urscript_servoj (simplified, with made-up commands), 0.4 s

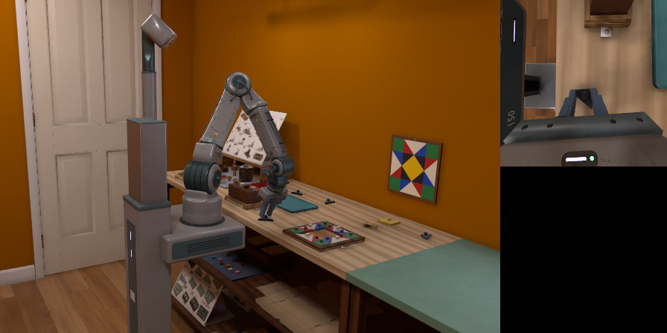R joints -36 33 -62 144 63 57 6, 334 -10 28, -4 39 -92, 100 10 -1, 28. Torso joints 473. Base. Camera -696 -1499 604, 53 82 -21, 85 -53 2
servoj([-0.6269, 0.5822, -1.0894, 2.5071, 1.0951, 0.9999, 0.1029])
rq_move(191)
set_torso([0.473])
set_base([0.000, 0.000, 0.0000])

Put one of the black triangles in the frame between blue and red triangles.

servoj([-0.6285, 0.5833, -1.0878, 2.5053, 1.0968, 1.0002, 0.1054])
rq_move(255)
set_base([0.000, 0.000, 0.0004])
